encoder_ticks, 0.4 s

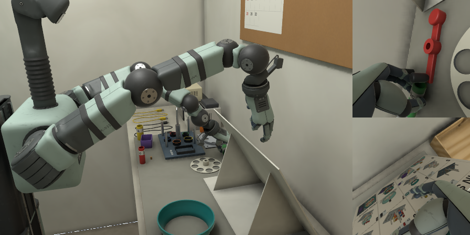R joints 126 -1 18 29 60 -83 35, 633 -161 301, 8 72 -69, 19 -69 -70, 81, tips 13 -11 103, 20 89 104, 5 90 105, -8 34 55. L joints 112 16 39 76 37 11 -52, 665 201 35, 12 37 -92, -95 31 -1, 16, tips 13 -25 104, 21 -53 105, 5 -54 105, -8 -34 51. Torso joints 712. Base. Camera 285 -908 620, 15 93 -35, 98 -18 -5
3484,2034,2247,2374,2731,1102,2441,81,13,-11,103,20,89,104,5,90,105,-8,34,55,3319,2233,2494,2911,2468,2168,1455,16,13,-25,104,21,-53,105,5,-54,105,-8,-34,51,712,0,0,2048

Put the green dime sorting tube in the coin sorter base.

3484,2034,2247,2373,2730,1102,2442,81,13,-10,103,20,89,104,5,90,105,-8,33,56,3339,2235,2497,2920,2479,2157,1458,2,14,-37,101,19,-47,104,5,-47,103,-8,-35,48,712,0,0,2048
